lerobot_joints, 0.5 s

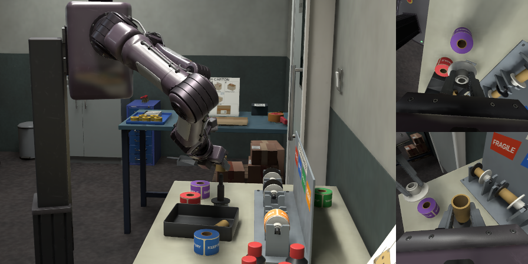R joints 51 52 -109 117 19 -32 -123, 422 -28 152, 62 53 -58, 65 -76 1, 30. L joints 75 51 -101 113 -55 -7 56, 396 106 163, 1 -34 -94, 100 -1 1, 27. Torso joints 921. Base. Camera -69 -1638 614, 24 95 -20, 97 -25 0
{"right_j1.pos": 50.7, "right_j2.pos": 51.5, "right_j3.pos": -109.2, "right_j4.pos": 117.2, "right_j5.pos": 19.1, "right_j6.pos": -32.5, "right_j7.pos": -123.4, "right_grip.pos": 28, "left_j1.pos": 75.3, "left_j2.pos": 51.0, "left_j3.pos": -100.9, "left_j4.pos": 112.7, "left_j5.pos": -55.0, "left_j6.pos": -6.9, "left_j7.pos": 55.7, "left_grip.pos": 24, "t1.pos": 920.9, "forward.pos": 0.0, "left.pos": 0.0, "turn_left.pos": 0.0}

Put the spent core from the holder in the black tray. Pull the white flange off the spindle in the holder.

{"right_j1.pos": 58.9, "right_j2.pos": 53.7, "right_j3.pos": -102.8, "right_j4.pos": 118.5, "right_j5.pos": -21.1, "right_j6.pos": -36.5, "right_j7.pos": -100.4, "right_grip.pos": 25, "left_j1.pos": 75.2, "left_j2.pos": 51.0, "left_j3.pos": -100.9, "left_j4.pos": 112.8, "left_j5.pos": -55.0, "left_j6.pos": -6.9, "left_j7.pos": 55.7, "left_grip.pos": 0, "t1.pos": 920.8, "forward.pos": 0.0, "left.pos": 0.1, "turn_left.pos": 0.0}
